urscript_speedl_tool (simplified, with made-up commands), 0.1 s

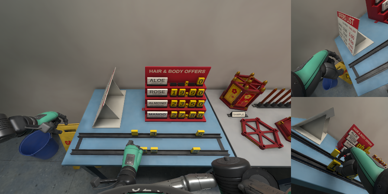R -65 601 212, 5 90 44, 10 -44 89, 5, tips 14 39 124, 21 82 126, 5 36 72, -10 40 66, -22 39 59. L -378 483 263, 0 100 0, 0 0 -100, 5, tips 15 -39 124, 21 -82 125, 6 -37 72, -10 -40 66, -22 -39 60. Base. Head 0 46. Camera 669, 0 72 69, 100 0 0

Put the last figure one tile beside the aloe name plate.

right: speedl(in_tool([-0.007, -0.007, 0.038, 0.00, 0.00, 0.00]), a=5)
right: rq_move(241)
right: set_thumb([0.000, 0.000, 0.000])
right: set_index([0.000, 0.000, 0.000])
right: set_middle([0.000, 0.000, 0.000])
right: set_ring([0.000, 0.000, 0.000])
right: set_little([0.000, 0.000, 0.000])
left: speedl(in_tool([0.000, 0.000, 0.000, 0.00, 0.00, 0.00]), a=5)
left: rq_move(242)
left: set_thumb([0.000, 0.000, 0.000])
left: set_index([0.000, 0.000, 0.000])
left: set_middle([0.000, 0.000, 0.000])
left: set_ring([0.000, 0.000, 0.000])
left: set_little([0.000, 0.000, 0.000])
set_base([0.000, 0.000, 0.00])
set_head([0.00, 0.00])
